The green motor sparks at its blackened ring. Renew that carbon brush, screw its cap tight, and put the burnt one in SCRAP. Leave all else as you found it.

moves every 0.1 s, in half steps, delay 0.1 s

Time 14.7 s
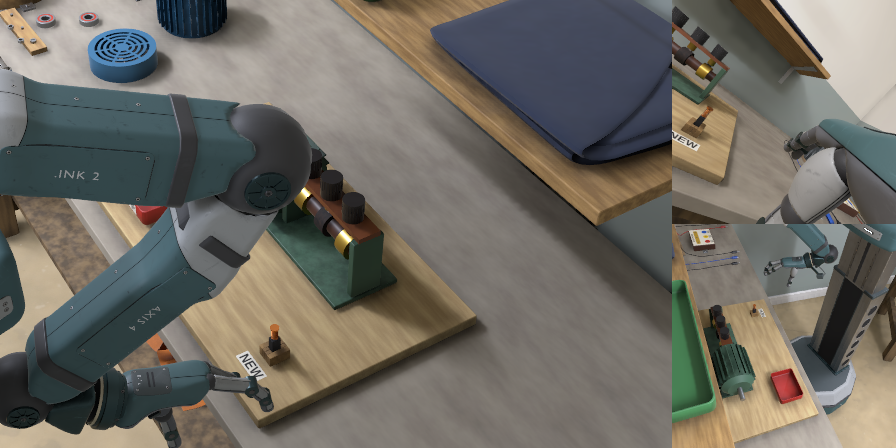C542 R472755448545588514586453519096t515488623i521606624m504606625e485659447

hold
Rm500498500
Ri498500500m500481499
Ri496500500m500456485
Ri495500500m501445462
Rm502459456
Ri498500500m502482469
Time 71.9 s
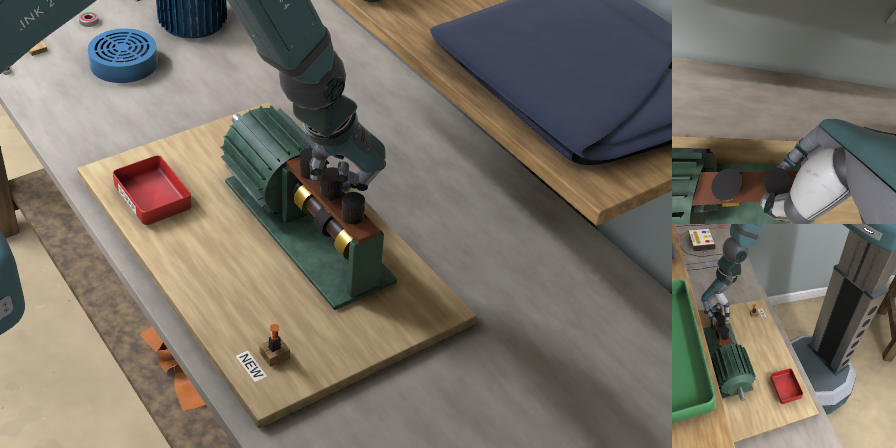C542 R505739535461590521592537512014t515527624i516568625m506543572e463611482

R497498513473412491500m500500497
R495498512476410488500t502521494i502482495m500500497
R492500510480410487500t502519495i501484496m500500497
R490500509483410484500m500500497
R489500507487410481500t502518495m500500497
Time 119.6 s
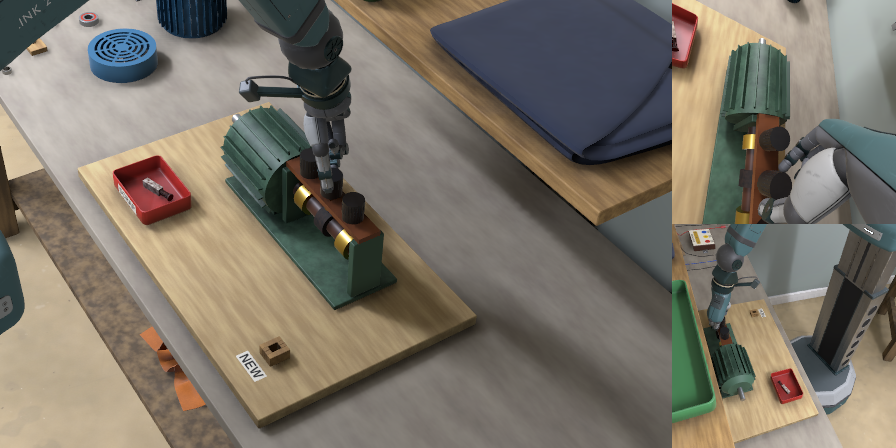C542 R505739537516591461514538592022t515520624i515573625m507543574e458612487

hold
R500500500501504502500t500504500i500496500
R502500499501508502500
R502500499501508504500t500504500i500496500
R502500499499510504500t500501500i500496500
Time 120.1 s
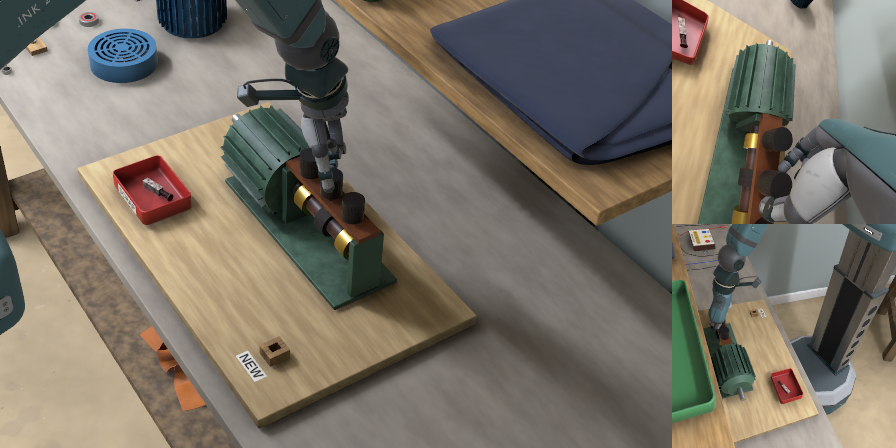C542 R505739537515591461515537592018t515523624i515570625m507543574e459613487

R504500501502524508500t500499500i500501500
R506500500503540512500t501508498i501492498m500500499
R508500498506562517500t501518496i502484496m500500497
R509498496509580520500t502523493i503478493
R509498494513588519500m500500497
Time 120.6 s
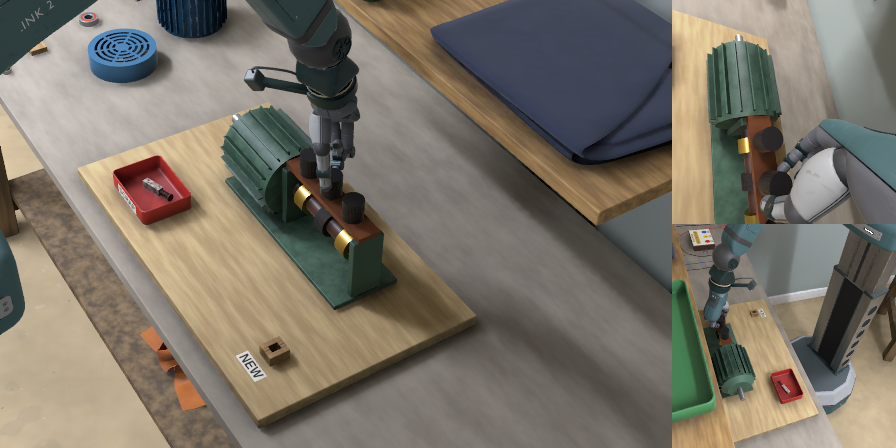C542 R505739537489593464545537581015t515525624i515567625m507543572e461615486

R508498492517590516500t503522494i503479493m500500497
R506498490518588514500m500500497
R505500488520588513500m500500497
R503500487526588512500
R499500488529584509500m500500497
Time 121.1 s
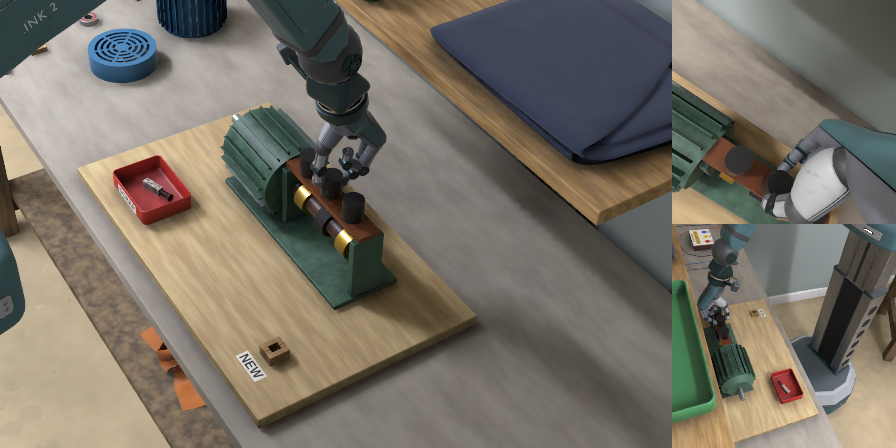C542 R506739536460592504588537530014t514526624i515567625m507543567e463611483

R497500488528566505500
R497500490523546502500
R498500494513526503500m500501498
hold
hold
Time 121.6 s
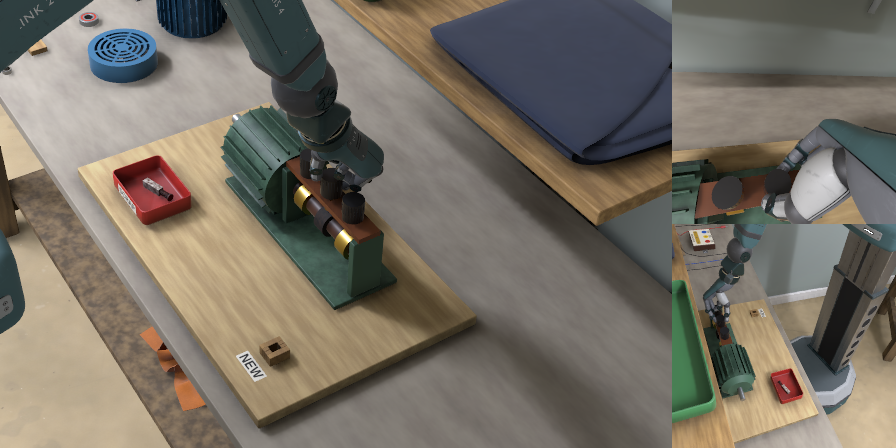C542 R506739535468586539593537495014t514526624i515567625m507544564e463609481

R498498501498496501500t502517495i502484495m500501499
R498498501494490502500t501506499i501495499m500500501
R499498504488478501500t500499500i500501500
R500498506479462499500t500497500i500503500m500499501
R499498511472440497500i500503500
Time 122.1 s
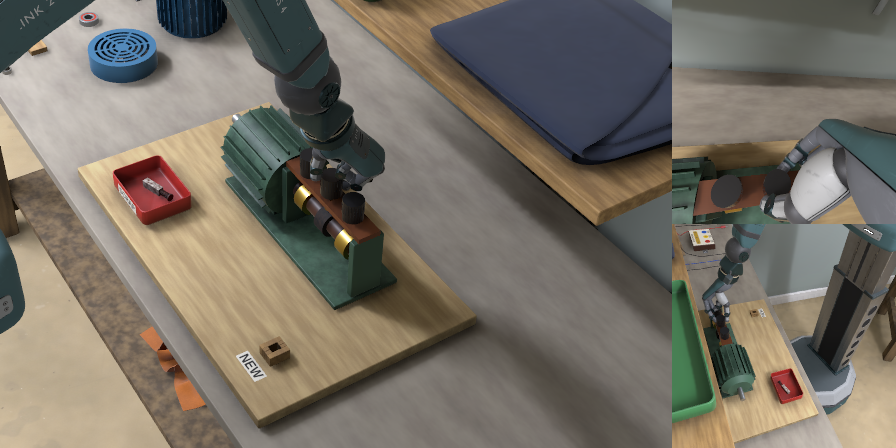C542 R506739535464588530593537503017t515524624i516568625m507544564e463610482

R499498513469420494500t499498500i500502500
R497500513473412491500
R495500512476412488500
R492498510482410486500t500499500m500500504
R492498508483410484500i500501500m500500506
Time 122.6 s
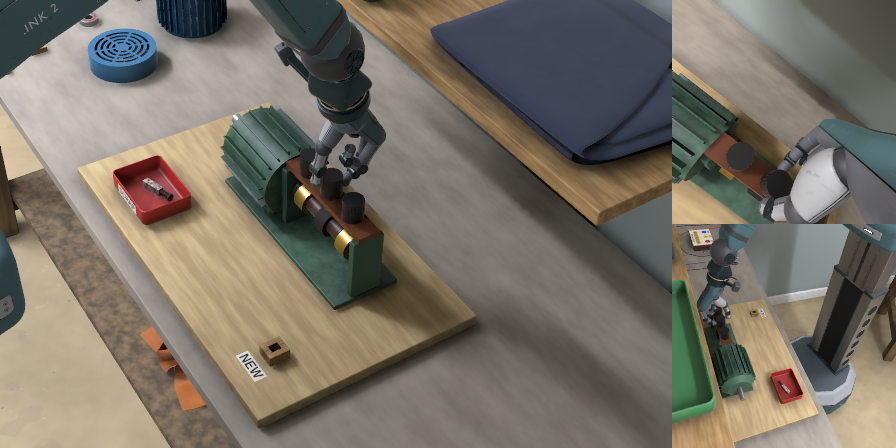C542 R505739536469593479572537559021t514522624i515571625m507544564e462614485

R491500504487410481500m500500506
R490500503488414478500i500501500m500500505
R490500503493430481500m499500504
R494500500496450485500i500501500
R498500501497474490500t501500500
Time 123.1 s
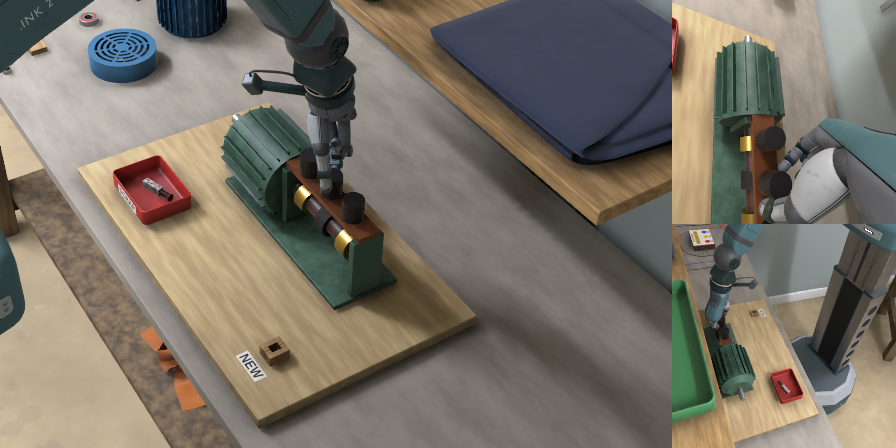C542 R505739537510591460521537591021t514521624i515572625m506543573e459613487

Rm500500501
R500500500500498500500
R500500500500500500500
Rt500505500i500497500
R500500500501504502500
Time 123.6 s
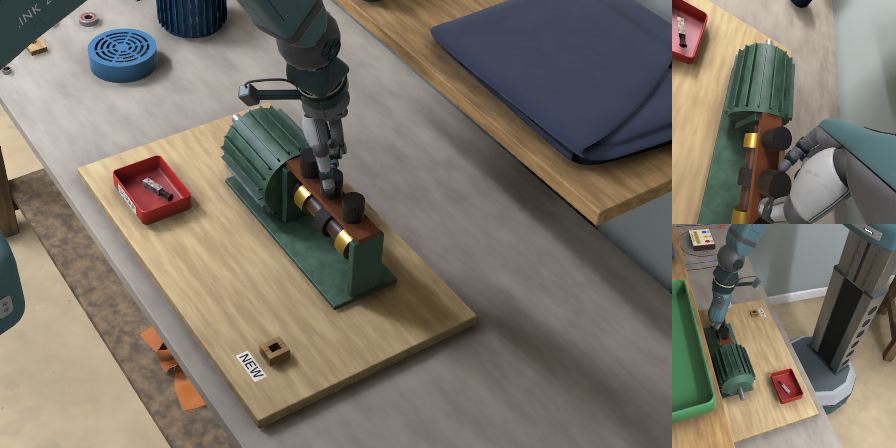C542 R505739537516591461514537592021t515522624i516572625m506543574e458613487

R500500500501506502500t500505500
R500500500501508502500t500499500i500497501
R502500499501510504500
R504500501502524508500i499496500
R506500500503540512500t500506499i500495499
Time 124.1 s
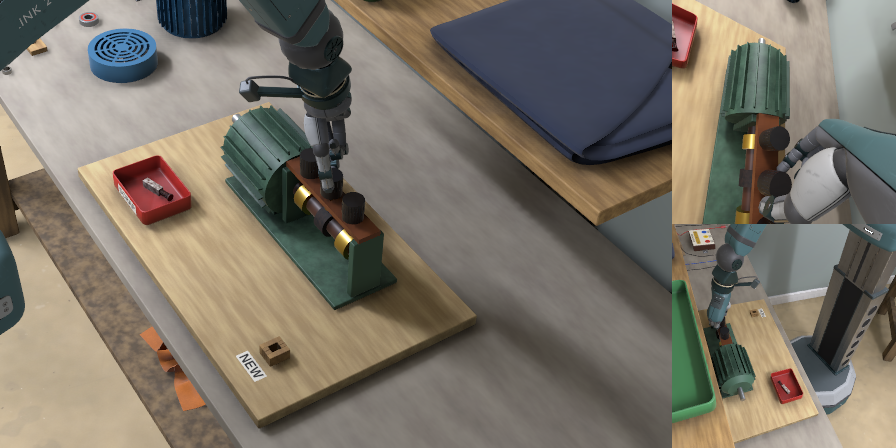C542 R505739537507592460524537590019t515522625i515569626m506543574e459613487

R507500496506560517500t501515497i501488497m500500498
R509500496509578520500t501519495i502484495m500500497
R509500494513586519500t502517496m500500497
R508500492517588516500t502518496i502483495m500500497
R508500490518588514500t502518495m500500497
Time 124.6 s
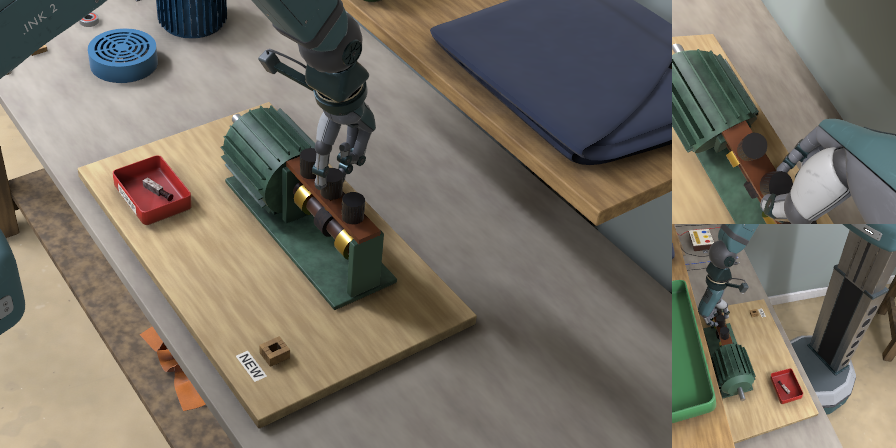C542 R505739537469593480572537559015t515525624i515567625m506543570e462614485

R505500488520588513500t502519495i503482495m500500497
R501500487526586512500t502521494i503480494m500500497
R498500486529582509500t502522494i503479493m500500497
R497500488528566505500t502523493i503477492m500500497
R497502490523546502500m500500497
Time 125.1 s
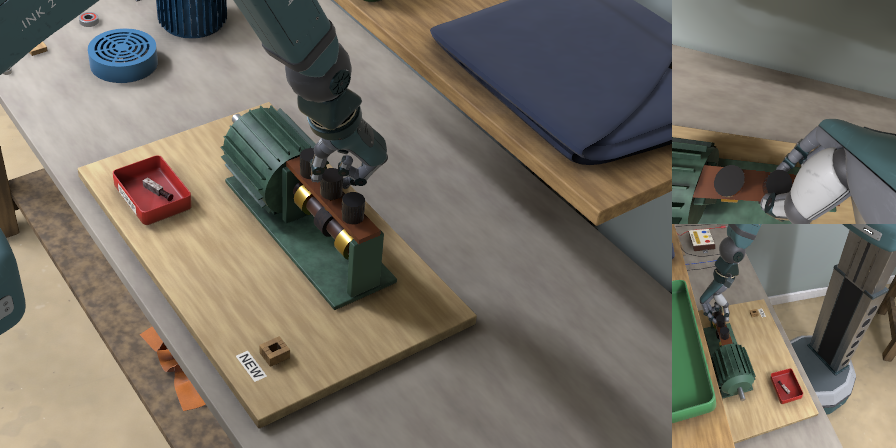C542 R506739536464588530593537503014t515526624i516567625m506543566e462609482

R498500494513524501500m500501498
Rm500501498
R498500501501502502500
hold
hold
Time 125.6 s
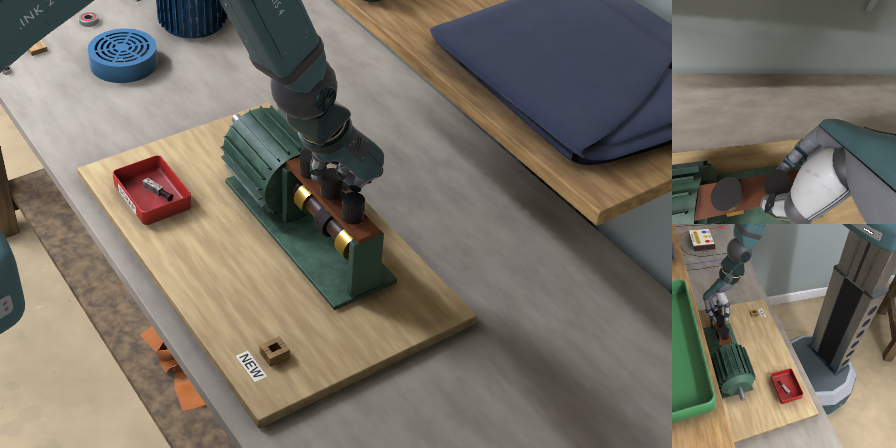C542 R506739535468586539593537495015t515526625i516567625m506544563e463609481

R498498501496496501500t502518495i502483495
R499498502494490502500t501506499i501494499
R499498504487478499500t500499500i500501500
R498498507481462499500t499497500i500503500
R499498511474440496500t499496500i500505500
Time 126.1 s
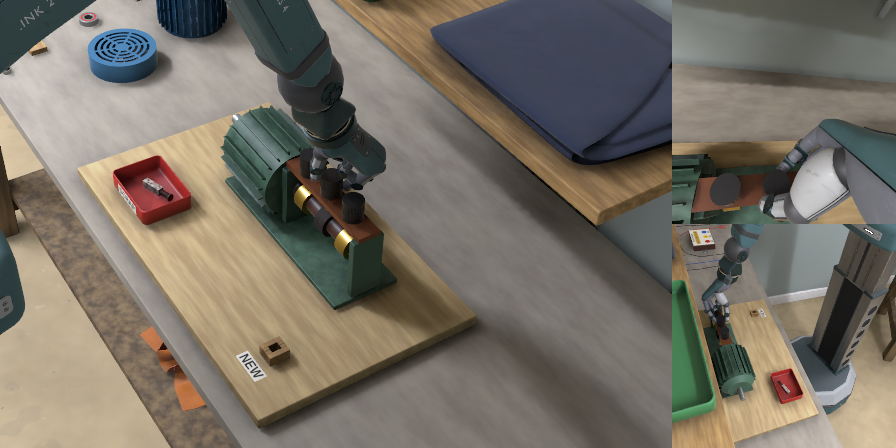C542 R506739535463589526593537506019t516523625i516569625m506544563e463610482

R500498515469420494500i500503500
R498500515471412491500t500497500m500500501
R495500512476412488500t500499500m500499505
R492498508482410486500m500500506
R492498508483410484500t500501500m500500506
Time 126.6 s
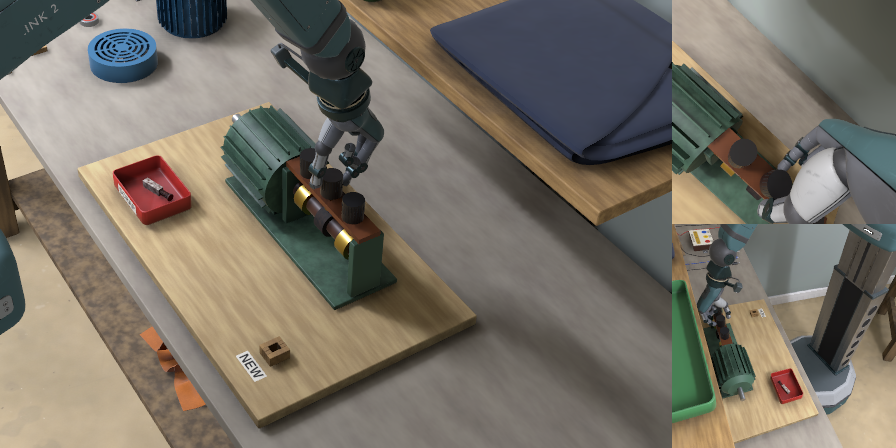C542 R505739536472593475567537564023t515520625i516572625m506544567e462614485

R491500506487410481500i499501500m500500506
R491500504488414478500m500499505
R490500503493430481500
R492500500496450485500m500500502
R496500499497474490500
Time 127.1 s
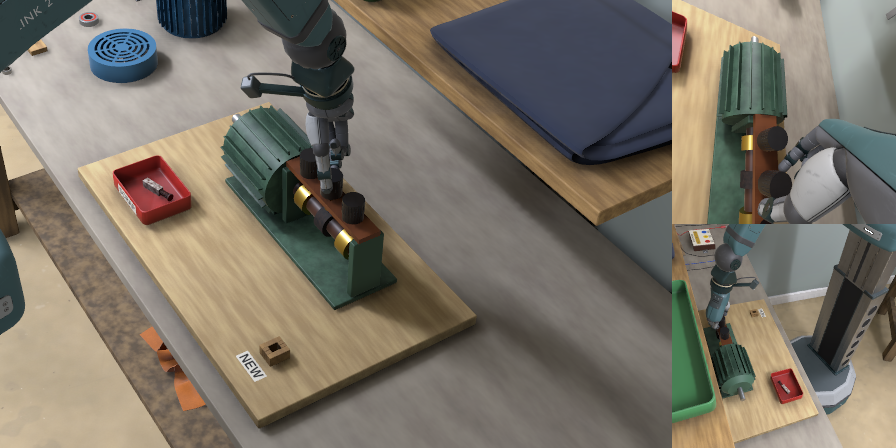C542 R505739537513591460517537591022t515521625i515573625m506543573e459613487

R500500500499492498500
R500500500
R500500500500500500500
hold
R500500500t500507500i500495500
R500500500501504502500
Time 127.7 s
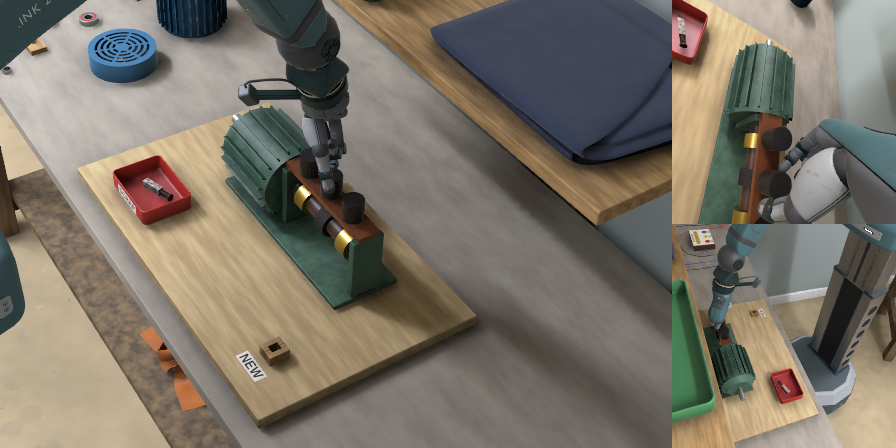C542 R505739537515591461514537592022t515521625i515573625m506543574e458613487

R500500500501506502500t500506500i500495500
R502500499501508502500t500500499i500495500
R502500501501510504500t501507498i501495499
R504500501502524508500t501516496i502487497m500500497
R506500498503540512500t502525493i503480493
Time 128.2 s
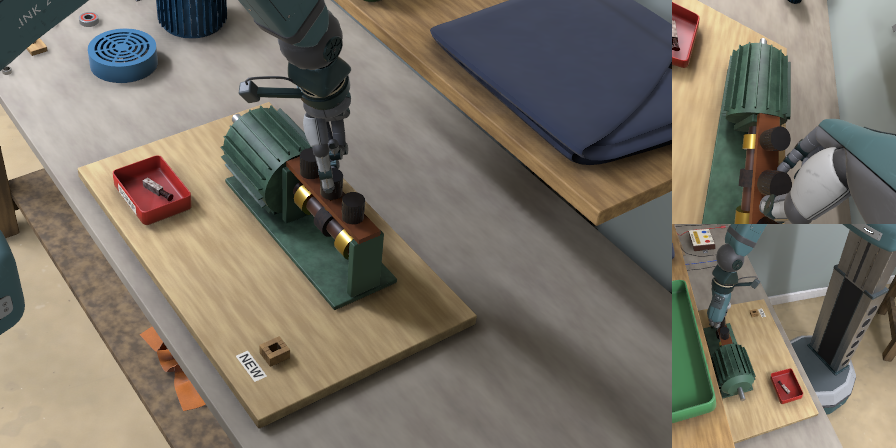C542 R505739537510591460521537590016t515524625i515568626m506543574e459613487

R508500498506560517500t503527492i503478493m500500497
R510500497509578520500m500500497
R509498494513586519500i503479493m500500497
R508500492515588517500m500500497
R506500490519588516500m500500497
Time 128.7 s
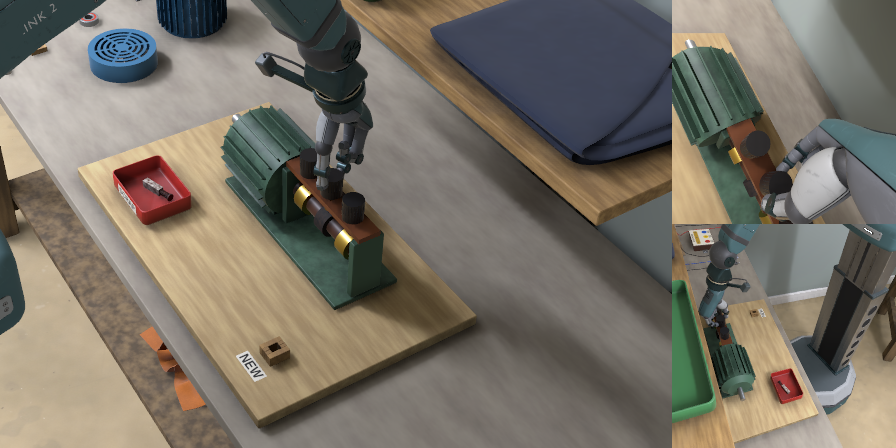C542 R505739536472593476567537564014t514526625i516567625m506543569e462614485

R503500489522588513500
R503500487526586512500t505525492m500500497
R501500487529582509500
R497502488528566505500
R497500490521546503500m500501498
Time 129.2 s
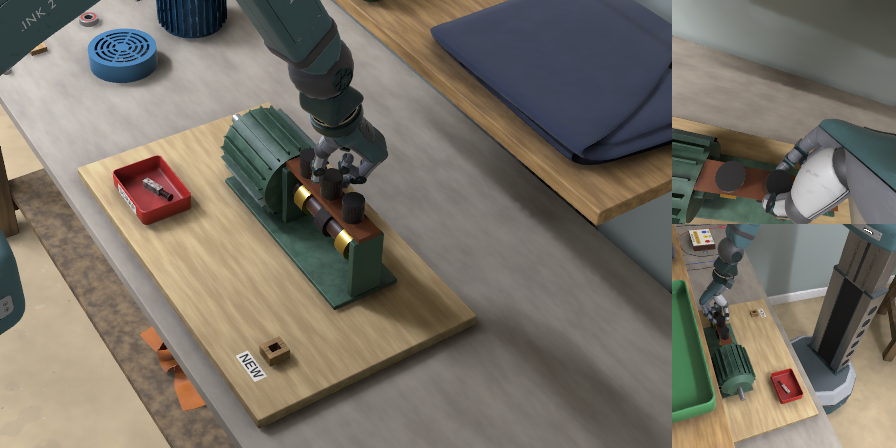C542 R505739536463589526593537507013t514527625i517567625m506544565e463609482

R498500494511524503500
R498500499
hold
R498498501500500500500
hold
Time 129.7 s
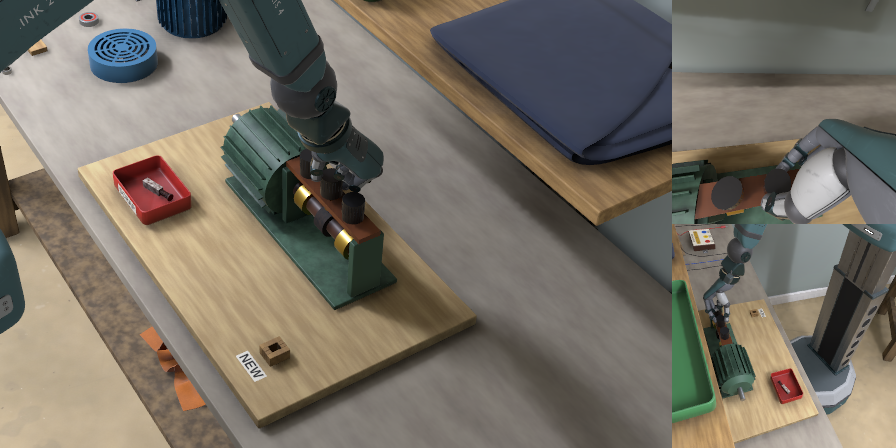C542 R506739535467586539593537495014t515527625i517567625m506544563e463609481

hold
R498500501496496501500t504519495i501484495
R499498502494492502500t501507499i500494499
R499498504488478501500t500499500i500501500
R500498506479462499500t499497500i500503500
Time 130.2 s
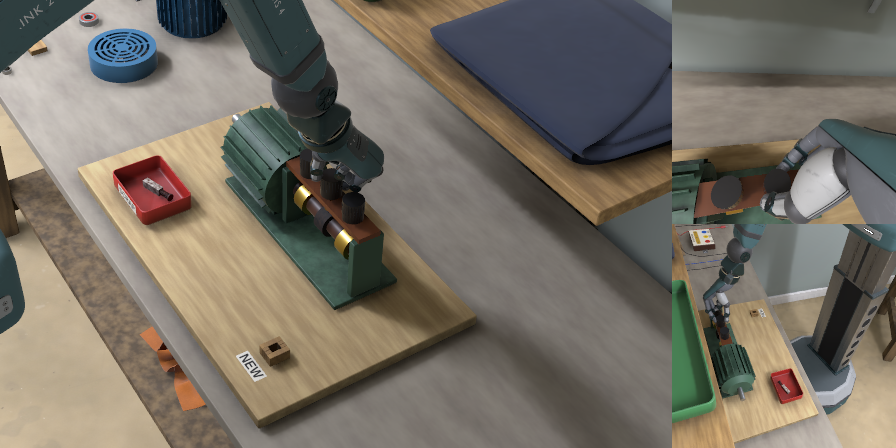C542 R506739535466587536593537498016t515525625i516567625m506544563e463609482

R501498510472440497500t499496500i500505500
R500498515469422494500
R497500513473412491500t500497499i500502500m500500501
R495500512476410488500m500499505
R494500510480410487500t500499500i499500500m500500506
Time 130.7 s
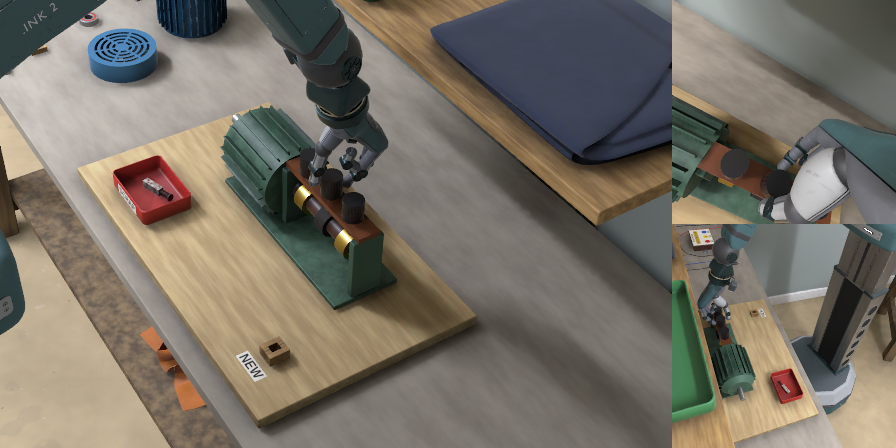C542 R506739536464593488580537547022t515521625i516572625m506544564e462614484

R492500508483410484500m500500506
R491498506487410481500t500501500m500500506
R488500503488414478500
R490500501493430481500m500500503
R494500500496450485500m500500502
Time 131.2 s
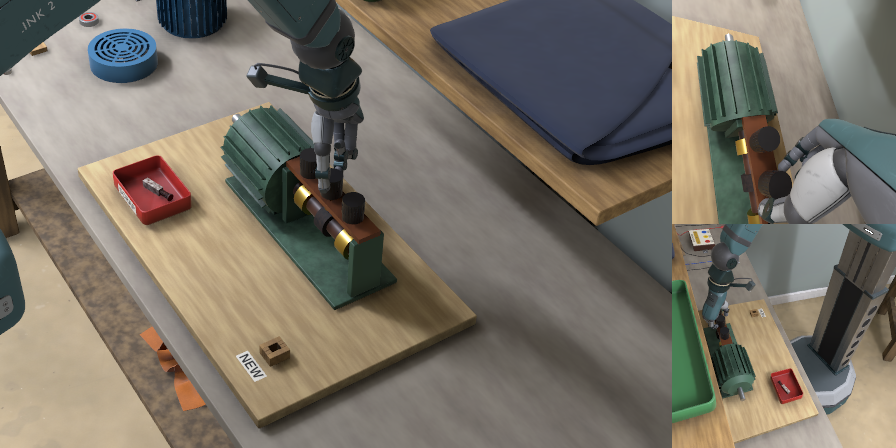C542 R505739537503592460528537589022t515521624i515573625m506544573e459613487

R498500501498474492500
R498500501499492498500
hold
R500500500
Rt500505500i500495500
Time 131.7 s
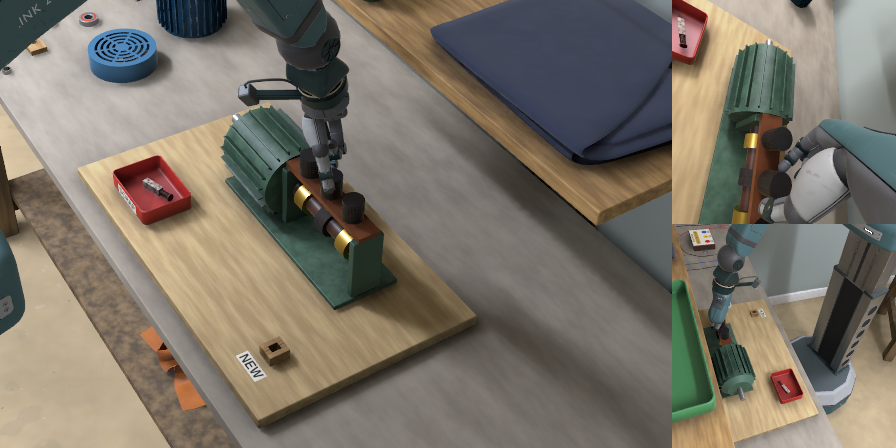C542 R505739537515591461514537592022t515521624i515573625m506544574e458613487

R500500500501504502500
R500500500501506502500t500505500i500495500
R502500499501508502500t501501500i500499500
R502500499501510504500t501509498i501491498m500500499
R504500499502522508500t502518495i502482495m500500497
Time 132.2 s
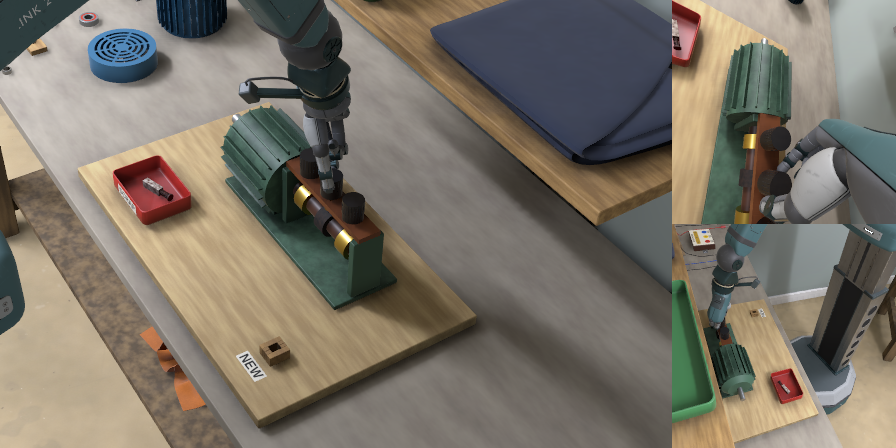C542 R505739537511591460519537591017t515524625i515569626m506544574e459613487

R506500498503540512500t502524493i503477492
R508500498506562517500m500500497
R511500495509578520500t502523493i503477492m500500497
R511498493513586519500t502524493m500500497
R508498492515588517500m500500497
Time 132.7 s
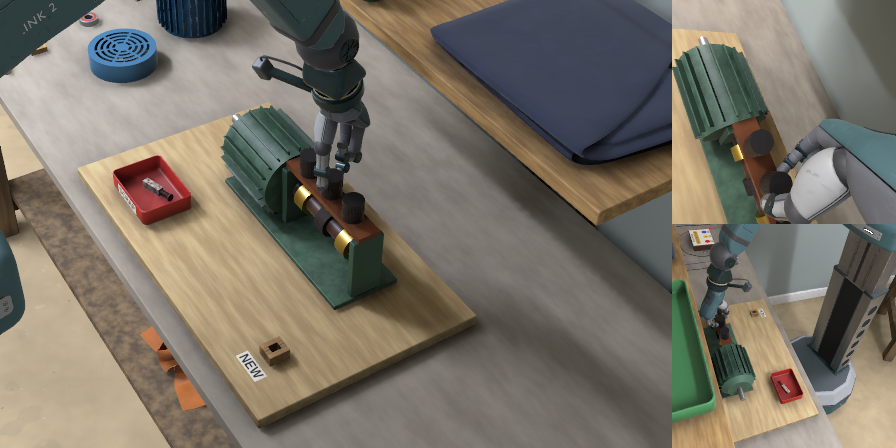C542 R505739537476593472562537569014t515526624i515566625m507544569e461615486

R507500488519588516500
R505500486522588513500m500500497
R501500487525586510500
R498500486529582509500m500500497
R496500486528566505500
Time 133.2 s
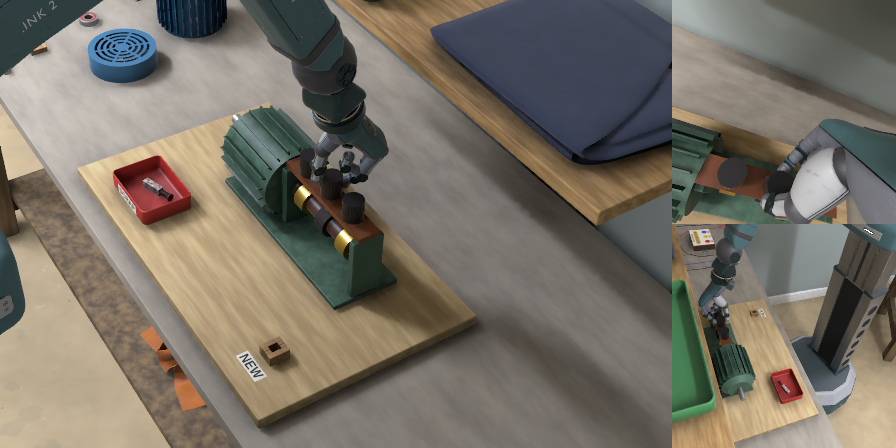C542 R506739536462590521592537512014t515526624i515567625m507544565e463610482

R495502489521546503500
R496500493513526503500m500501498
hold
hold
R498498499496496501500t500518495i503483495
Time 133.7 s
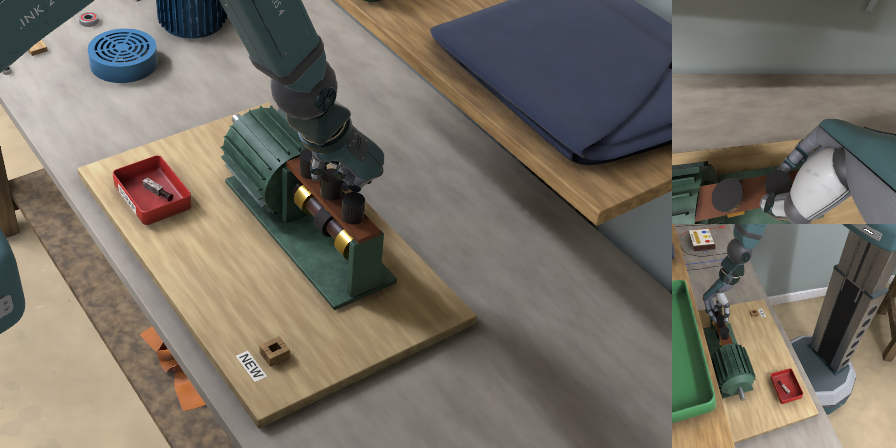C542 R506739536468586539593537495015t516525625i515566625m507545563e463609482

R498498499494490502500t500506499i501494499
R498498501488478501500t500499500i500501500m500500501
R499498504481462499500t500497500i500503500
R499498511474440496500t499496500i500505500
R497498513469422494500
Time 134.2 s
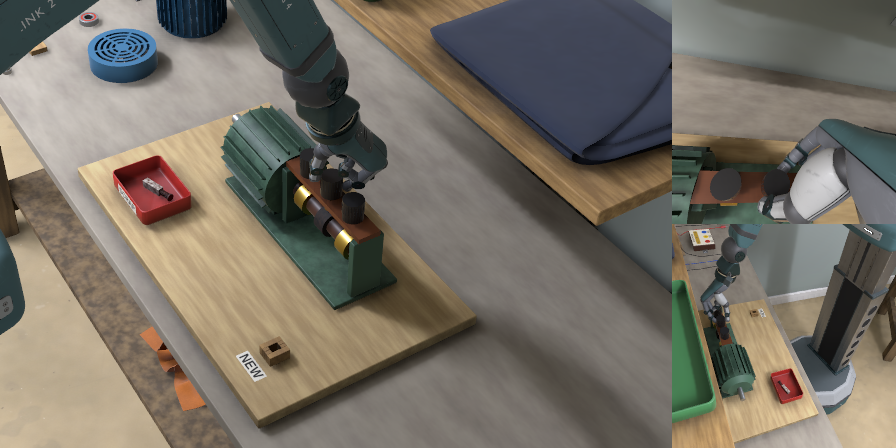C542 R506739535461590517592537516020t516522625i515570625m507545563e463611482

R495500514471412491500i500501500m500499501
R495500512476410488500i500501500m500499505
R494500510482410486500t500500499m500500506
R492498508483410484500t499501499m500500506
R491498506487410481500m499500506
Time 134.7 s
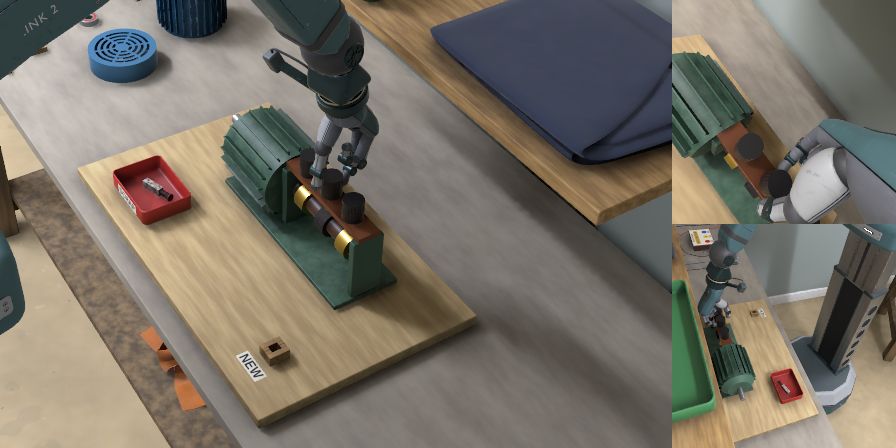C542 R505739536480593468557537574023t516520624i515572625m507544569e461615486

R491500504488414478500
R490500503493430481500
R492500500496450485500m500500502
R496500499497474490500
hold
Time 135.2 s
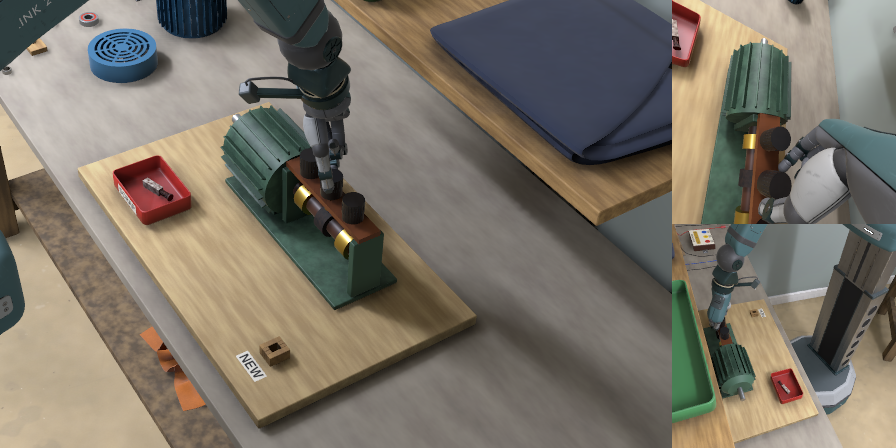C542 R505739537515591461515537592022t515521624i515573625m506543574e458613487

R500500500500498500500
R500500500500500500500
R500500500t500504500i500496500
R500500500501504502500
R502500499501506502500t500504500i500496500
R502500499501508502500t500499500i500496500
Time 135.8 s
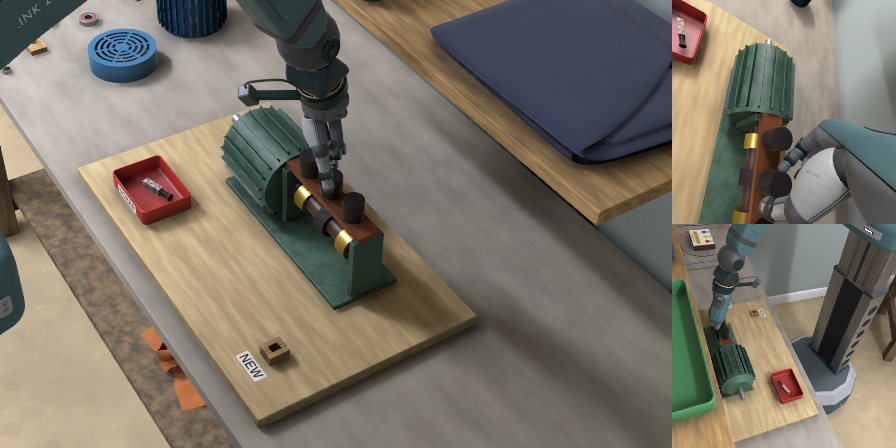C542 R505739537514591461516537591018t515523624i515570625m506543574e459613487

R502500499501510504500t500498500i500495500
R502500501502524508500t501508499i501493499m500500499
R506500498503540512500t502517496i502485495m500500497
R507500496506560517500t502521495i502482494
R509500496509578520500m500500497
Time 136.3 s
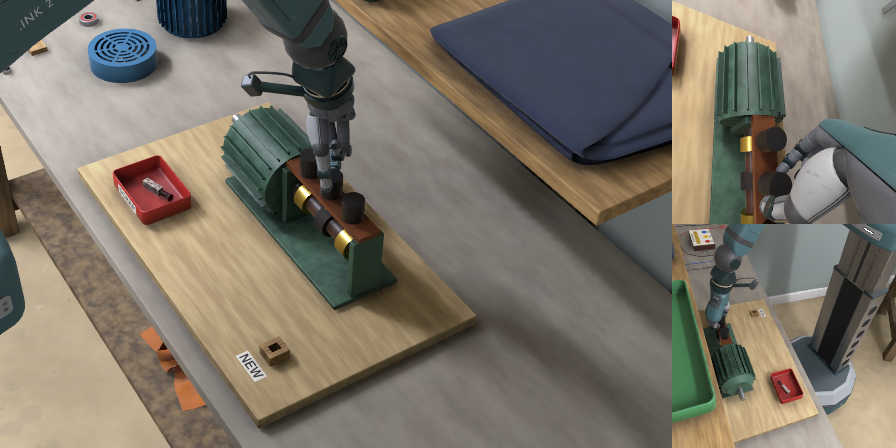C542 R505739537498592461535537586015t515525624i516567625m506543572e460614487

R511498493513586519500t501513497i501488497m500500497
R508498492515588517500t501511498i501490498m500500497
R507500488519588516500t501510498i501491498m500500497
R505500488522588513500t502511497i502489497m500500497
R501500487525586510500m500500497
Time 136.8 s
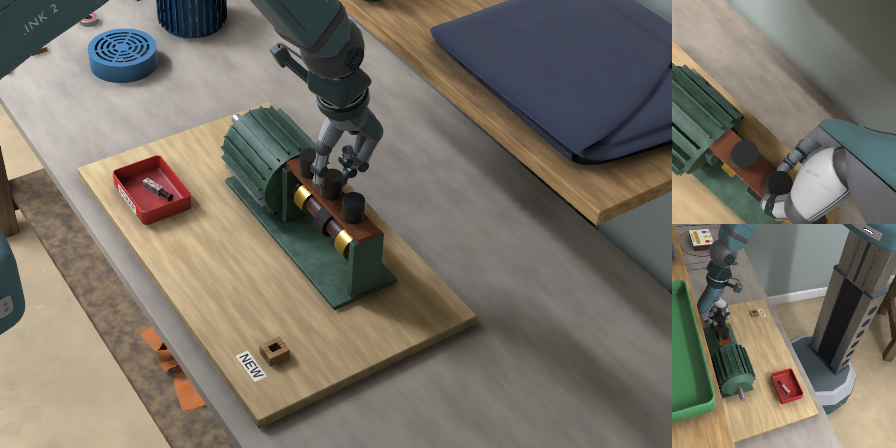C542 R505739536462592493583537541015t515525624i515567625m506544568e462613484

R498502486529582509500t501513497i502486496m500500497
R499502488528566505500t501510498i501488497m500500497
R497502490523546502500t501513497i501486496m500501498
R497500495513524501500t502516496i502484495m500501498
R497500497504508501500t502518495i502482495m500501499
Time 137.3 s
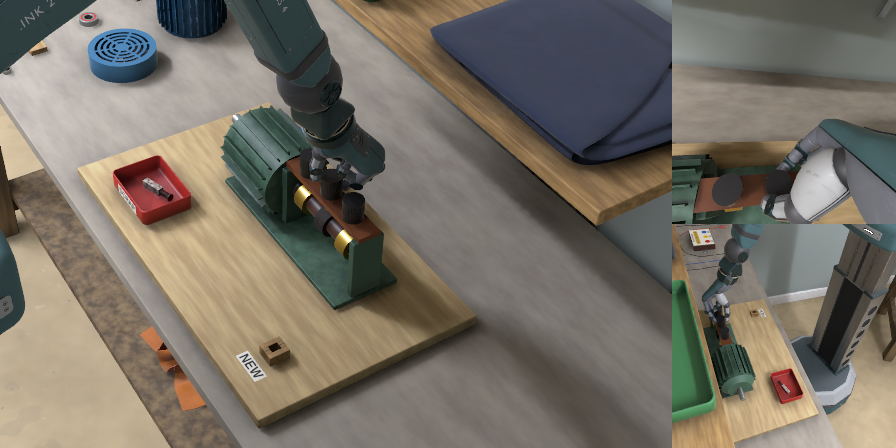C542 R506739536467586538593537496015t515525624i515567625m506544564e463609482

Rt503520494i503480494
Rt503523493i503478493
Rt502517495i502484495
R498500499498496501500t500506499i500495499
R498498501494492502500t500499500i500501500
R499498502488478501500t500497500i500504500
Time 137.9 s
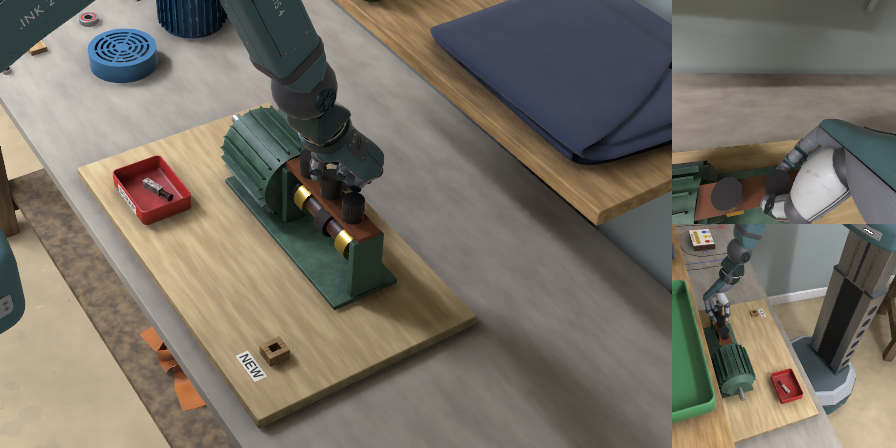C542 R506739535467586538593537496016t515524624i516567625m506545563e463609482

R500498506479462499500
R501498510472440497500
R500498515471422493500
R497500513473412491500t500499500i500501500m500499505
R497500511476410488500
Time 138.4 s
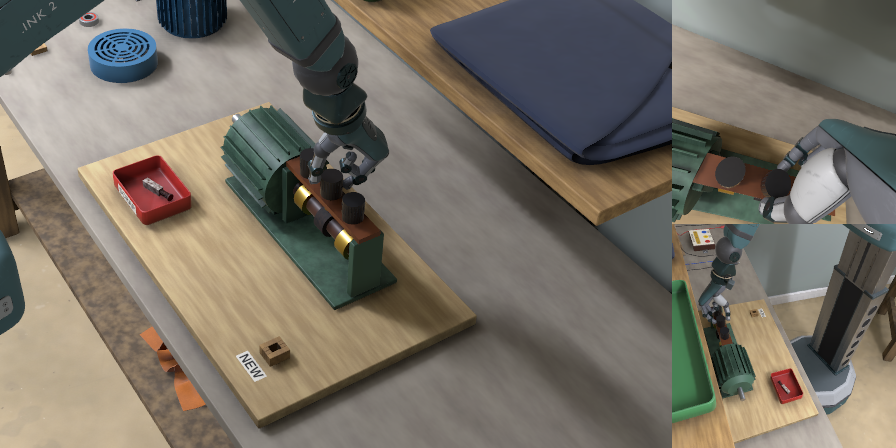C542 R506739536461592499586537535021t515522624i516570625m506545563e463613484

R494500508482410486500i499501500m500499506
R492498508483412484500i499501500m500500505
R489500507487412481500m500500505
R488500503488414478500i500501500m500500502
R490500503493430479500m500500502
